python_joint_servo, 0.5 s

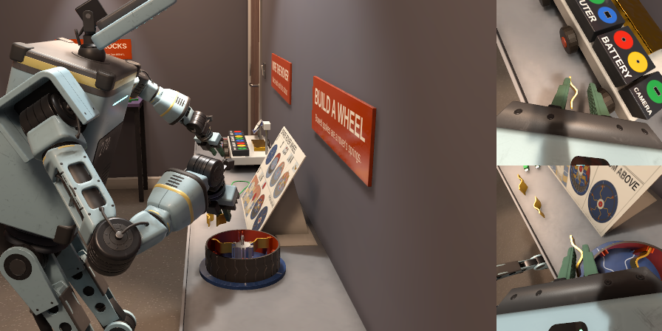R joints 51 35 -46 120 -120 75 -13, 420 -62 108, 18 59 -79, 95 -30 -1, 14. L joints 79 94 -98 78 -132 29 80, 351 812 65, 37 55 -75, 84 -54 2, 33. Torso joints 466. Camera 496 -1443 630, -1 96 -27, 100 1 0
right.servo_j([0.897, 0.607, -0.807, 2.094, -2.095, 1.302, -0.219])
right.gripper.move(0.014)
left.servo_j([1.387, 1.636, -1.719, 1.362, -2.312, 0.509, 1.402])
left.gripper.move(0.033)
torso.move(0.466)

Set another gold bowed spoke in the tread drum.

right.servo_j([0.779, 0.765, -0.666, 2.243, -2.228, 1.287, 0.085])
right.gripper.move(0.000)
left.servo_j([1.389, 1.637, -1.718, 1.363, -2.311, 0.510, 1.401])
